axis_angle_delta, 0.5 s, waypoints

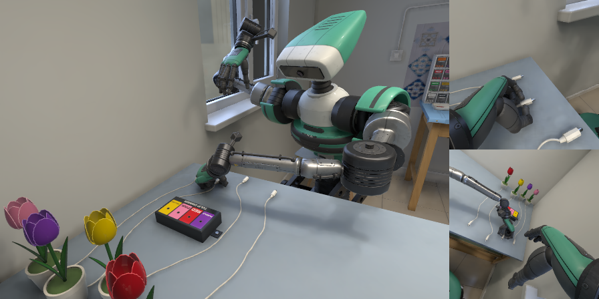R 365 -163 296, 0 0 -100, 96 29 0, 96, tips 15 -12 123, 21 106 124, 4 106 125, -13 107 122, -28 104 102. L 518 -89 -4, -43 -19 -88, -39 92 -1, 6, tips 19 -32 106, 18 -62 108, 6 -44 74, -10 -40 66, -22 -39 60. Base. Camera 862 532 420, -48 -79 -38, -84 54 -6

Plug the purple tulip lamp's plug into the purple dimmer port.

right position: 0.1 0.0 0.0
left position: 0.0 0.1 -0.6; rotation: 0.64 0.77 0.00 0.4; gripper: 0.4; thumb: -0.1 -0.2 -0.1; index: 0.0 0.5 0.0; middle: 0.0 0.0 -0.1; ring: 0.0 0.0 -0.1; little: 0.0 0.1 0.0
base: 0.0 0.0 0.0
